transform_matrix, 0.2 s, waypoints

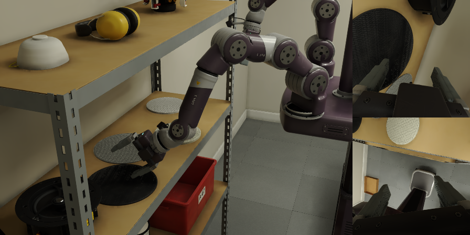R 333 -61 273, 14 32 -94, 39 -89 -24, 94. L 540 523 96, 81 15 -57, 56 10 82, 94. Camera -49 1460 741, 37 -83 -42, -92 -40 -2
right matrix: 0.910 0.389 0.140 0.333 0.331 -0.888 0.319 -0.061 0.249 -0.244 -0.937 0.273; gripper: 0.094
left matrix: -0.179 0.558 0.810 0.540 0.984 0.098 0.150 0.523 0.004 0.824 -0.567 0.096; gripper: 0.094

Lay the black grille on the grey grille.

right matrix: 0.910 0.389 0.141 0.334 0.330 -0.888 0.320 -0.062 0.250 -0.245 -0.937 0.272
left matrix: -0.178 0.564 0.806 0.544 0.984 0.099 0.149 0.522 0.004 0.820 -0.572 0.084
